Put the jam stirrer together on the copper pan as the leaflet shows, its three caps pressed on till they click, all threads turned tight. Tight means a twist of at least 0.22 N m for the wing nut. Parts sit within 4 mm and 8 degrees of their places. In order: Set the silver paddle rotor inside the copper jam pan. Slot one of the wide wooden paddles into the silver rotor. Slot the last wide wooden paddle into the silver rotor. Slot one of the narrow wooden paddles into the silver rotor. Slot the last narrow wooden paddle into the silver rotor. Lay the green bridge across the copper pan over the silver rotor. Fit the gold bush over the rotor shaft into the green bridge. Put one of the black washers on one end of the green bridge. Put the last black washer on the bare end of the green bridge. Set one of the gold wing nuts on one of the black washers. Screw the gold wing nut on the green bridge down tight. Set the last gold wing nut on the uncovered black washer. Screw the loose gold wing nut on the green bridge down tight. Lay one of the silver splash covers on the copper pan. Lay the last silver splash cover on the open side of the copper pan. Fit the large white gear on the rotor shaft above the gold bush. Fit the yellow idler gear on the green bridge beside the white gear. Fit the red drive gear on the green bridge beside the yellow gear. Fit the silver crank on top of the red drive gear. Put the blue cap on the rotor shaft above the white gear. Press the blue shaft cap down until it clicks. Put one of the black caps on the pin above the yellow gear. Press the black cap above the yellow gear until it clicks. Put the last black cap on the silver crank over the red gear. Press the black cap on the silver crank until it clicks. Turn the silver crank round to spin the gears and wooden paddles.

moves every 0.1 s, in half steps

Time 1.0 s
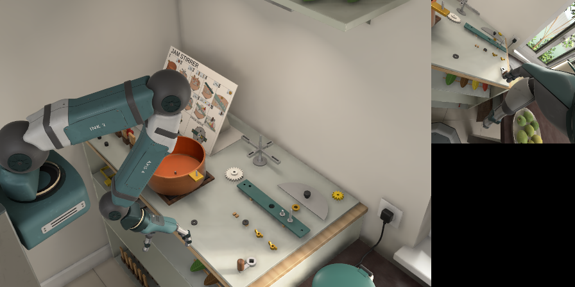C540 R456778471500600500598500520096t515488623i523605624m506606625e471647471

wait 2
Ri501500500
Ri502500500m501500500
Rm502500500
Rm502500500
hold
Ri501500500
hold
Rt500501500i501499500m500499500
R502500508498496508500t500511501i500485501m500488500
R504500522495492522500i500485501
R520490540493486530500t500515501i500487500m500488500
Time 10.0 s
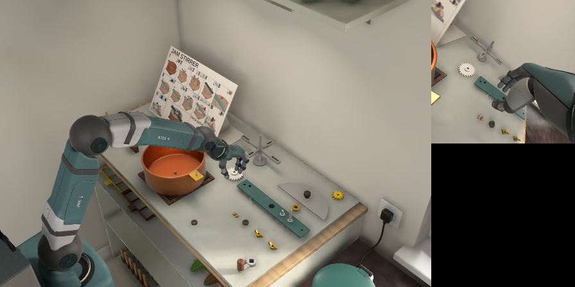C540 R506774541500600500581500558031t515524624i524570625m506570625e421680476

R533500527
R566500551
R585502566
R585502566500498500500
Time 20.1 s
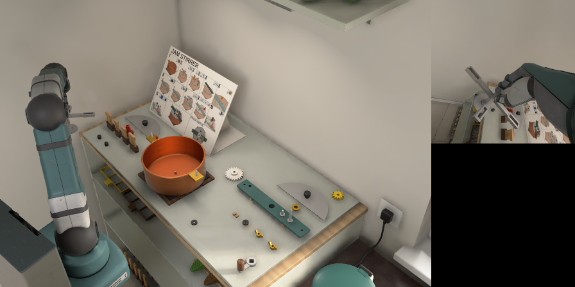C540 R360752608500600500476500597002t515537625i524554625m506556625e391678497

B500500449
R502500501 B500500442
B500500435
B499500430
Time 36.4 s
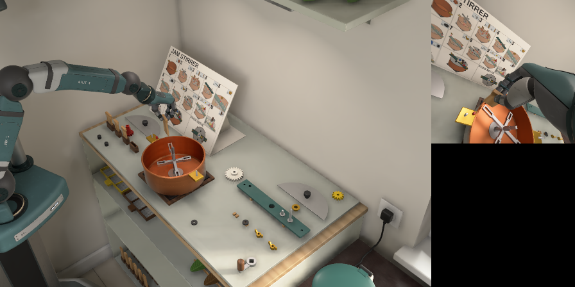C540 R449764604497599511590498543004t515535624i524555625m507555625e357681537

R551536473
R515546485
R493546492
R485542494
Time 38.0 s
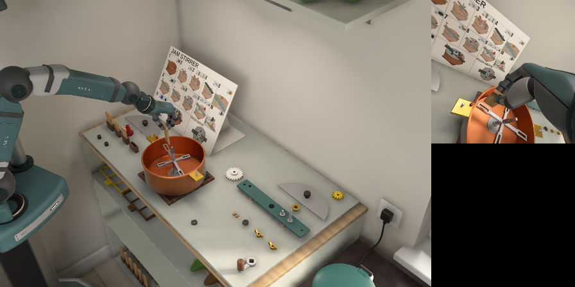C540 R447769599498599510591498542005t515536624i523555625m507555625e356680536

R493510496501502503500
R488520496503504504500
R491522495
R496518498
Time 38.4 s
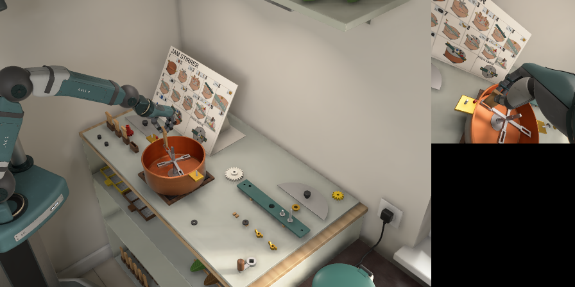C540 R445772599497599511592499540005t515536624i523555625m507555625e356680536

R498516499
R500514500
R500508500
hold
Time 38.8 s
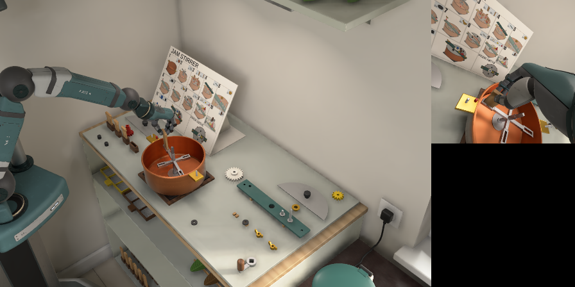C540 R445775599497599511592499540005t515536624i523555625m507555625e357680536

hold
R501536498
R501570498
R501578498
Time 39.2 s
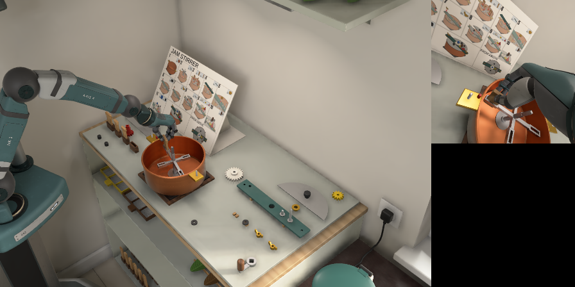C540 R446784599496599511592499540005t515536624i523556625m507555625e360682538

R500556500
R498530499
hold
hold
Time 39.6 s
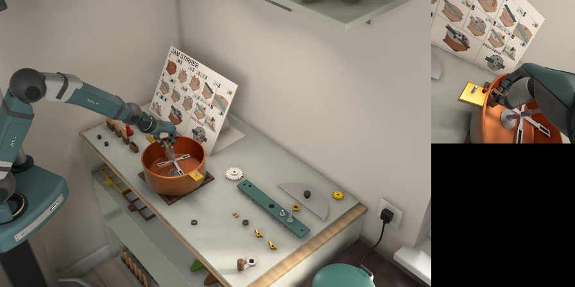C540 R445789599497599511592499540005t515536624i523555625m507555625e363684540

hold
Rt502514495i499494498m499492496
Rt501505499i500498500m500497499
Rt500499500i500501500m500501500
Rt500497500i500503500m500503500
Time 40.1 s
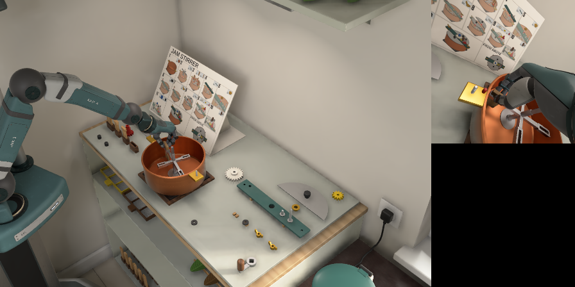C540 R445789599497599511592499540006t516535624i524556626m507556625e363684540

Rt500495500i500505500m500505500
Rt500492500i500509500m500511500
Rt500495500i500507500m500508500
hold
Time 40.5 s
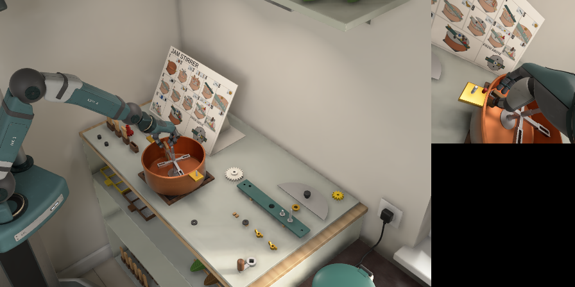C540 R445789599497599511592499540022t515528624i524564625m507565625e363684540

hold
hold
R497494501
R486462513502500501500
R471430530504498502500
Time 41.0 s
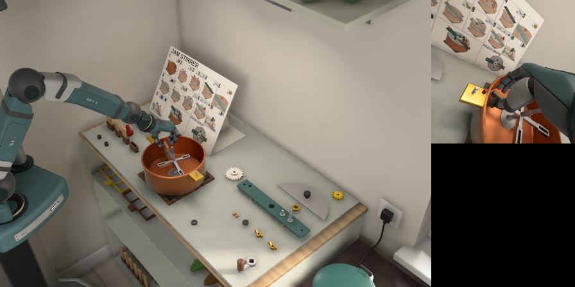C540 R445787600496599512592499540023t516527624i524565625m507566625e362683540

R451426549506494501500
R436448566508494502500
R427482577509492505500
R422504583511492506500
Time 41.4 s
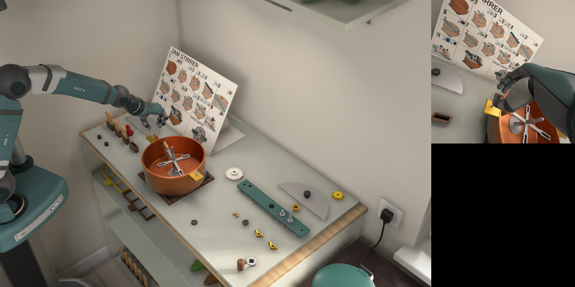C540 R433776612494598517590498544023t516527624i524565625m507566625e353680539

R419516584511492506500
R418518586511492506500
R418518586511490506500
R418520586511490506500
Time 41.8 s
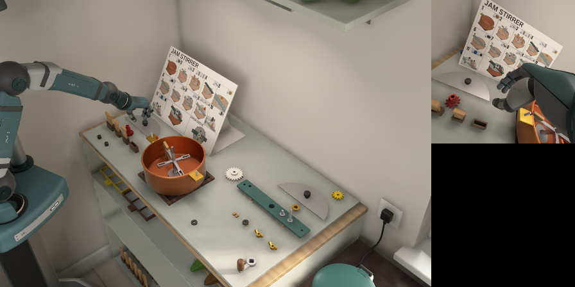C540 R417779629489597523587498550023t516527624i524565625m507566625e351680545

R419520584510492507500
R419518584510492507500
R419518584510492507500
R419518584510492507500
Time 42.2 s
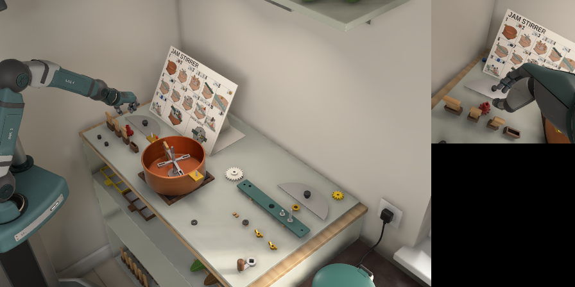C540 R403783643484595528584499554023t516527624i524565625m507566625e349683552

R419520584509492509500
R424518580509494509500
R450510551506496506500
R478504520
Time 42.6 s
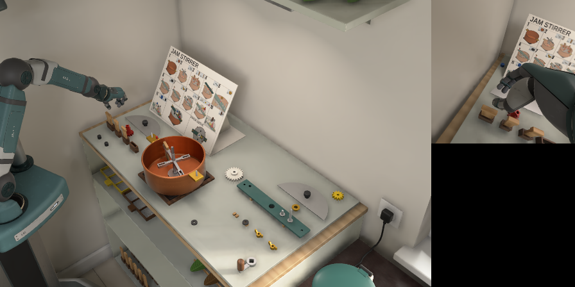C540 R387787660476592532581500558023t516527624i524565625m507566625e347687560

hold
hold
R478516486498496499500t500498500i500502500m499502500
R461532475497492496500
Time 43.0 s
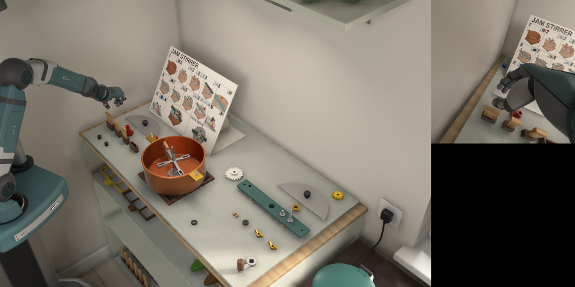C540 R385788660476592532581500559024t516527624i524566625m507566625e346687560

R467542478497492496500
R482540491
R496528498
hold
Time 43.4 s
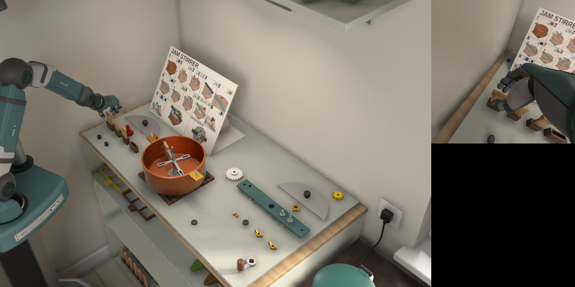C540 R381795657476592530578500562027t515526624i524567625m506568625e346688562

hold
hold
R500500500t500505500i500495500m500495500
hold
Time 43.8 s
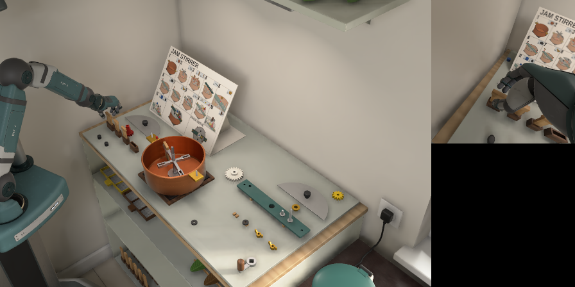C540 R381795657476592530578500562026t515526624i524567625m506567625e346688562

Ri500495500m500495500
Rt500504500i500495500m500495500
Ri500495500m500495500
Rt500503500i500495500m500495500
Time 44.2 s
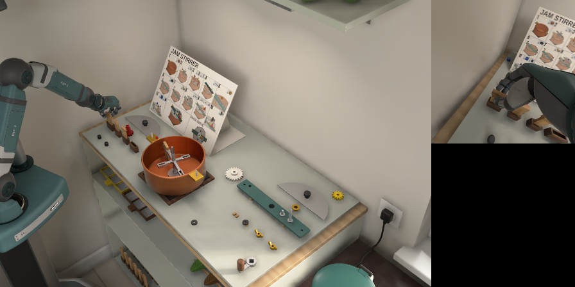C540 R381795657476592530578500562013t516532624i524560626m506561625e346688562

Rt500504500i500494500m500495500
Ri500494500m500495500
Rt499504500i500494500m500495500
Rt500503499i500497499m500498499
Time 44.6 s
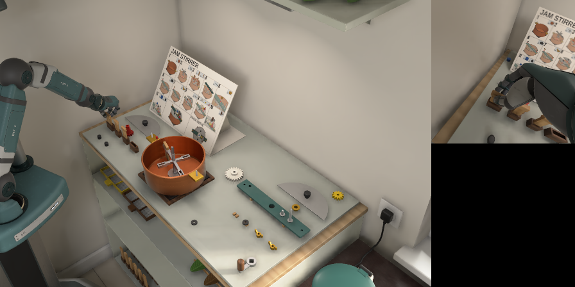C540 R381795657476592530578500562007t516533625i524555626m506556626e346688562

Rt501511496i499495497m500496497
Rt502519493i498492496m500493496
R498496499t502520492m500492495
R500474500t502519493i497490496m499491496
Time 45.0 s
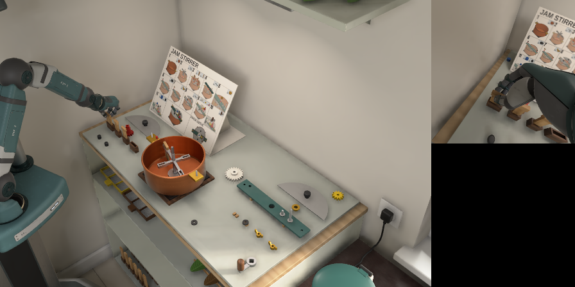C540 R381795657476592530578500562005t516535624i524555625m507555625e346688562

R500450500
R500436500
R498440499
R498462499
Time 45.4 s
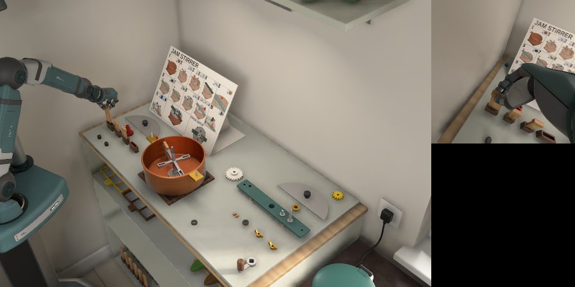C540 R381784657476592530578500562004t516535624i524555625m506555625e343684557

hold
hold
hold
R516462483500504500500
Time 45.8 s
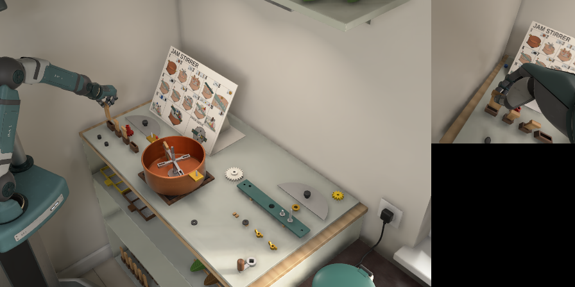C540 R381782657476592530578500562004t516535624i523555625m506555625e343683556

R532430465500510500500
R553432442500514500500
R566458426500518500500
R575474422500520500500
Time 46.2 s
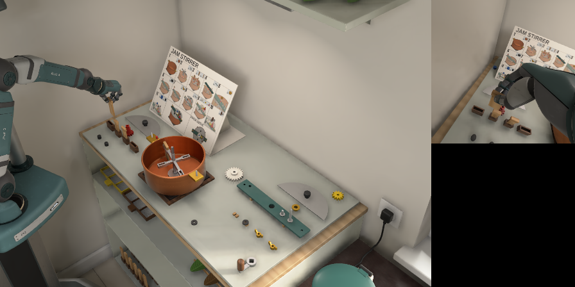C540 R390771647479592532584500555004t516535624i523555625m506555625e342678546

R577476419500522500500
R576476416500522500500
R576478416500522500500
R578478417501522498500
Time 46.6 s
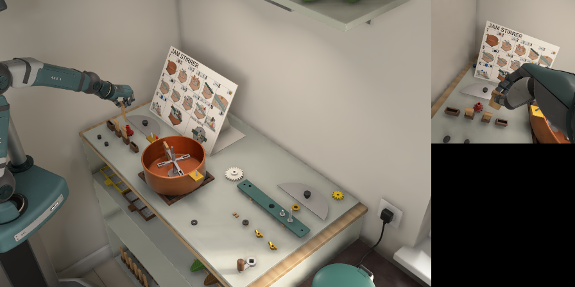C540 R405766631484592536591500541004t516535624i523555625m506555625e341675537

R578478417501522498500
R578478417498522499500
R579478415498522499500
R579478415500524500500
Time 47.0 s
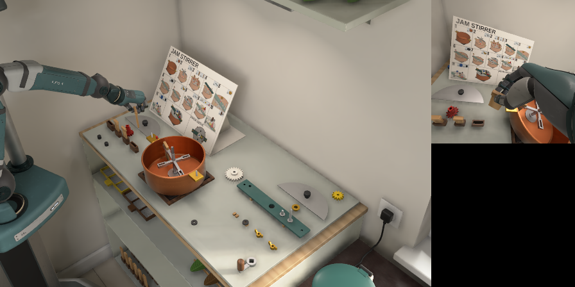C540 R421762615490592538596499526004t516535624i523555625m506555625e341674531

R579478415500524500500
R579480415501522498500
R579484415499522497500
R579486415498522499500
